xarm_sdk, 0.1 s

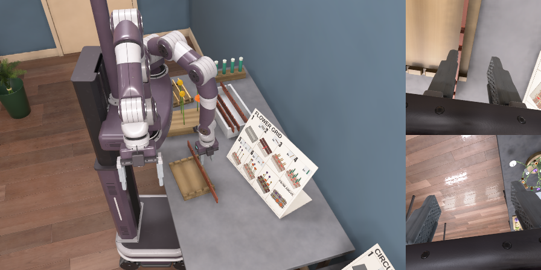R 103 -500 574, 5 -35 -94, 99 14 0, 94. L 294 -32 115, 0 1 -100, 93 37 1, 40. Base. Camera 275 -1140 1442, 0 69 -72, 100 0 0
right.set_servo_cartesian([102.7, -499.8, 573.9, -179.8, 20.6, 97.9])
right.set_gripper_position(850)
left.set_servo_cartesian([294.4, -32.1, 114.7, 179.7, -0.6, 111.8])
left.set_gripper_position(366)
base.move(0.0, 0.0, 0.0)

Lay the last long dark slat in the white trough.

right.set_servo_cartesian([102.5, -499.7, 573.9, -179.8, 20.6, 98.0])
left.set_servo_cartesian([285.9, -61.3, 111.2, 180.0, -0.2, 111.7])
base.move(-0.2, 0.1, 0.0)
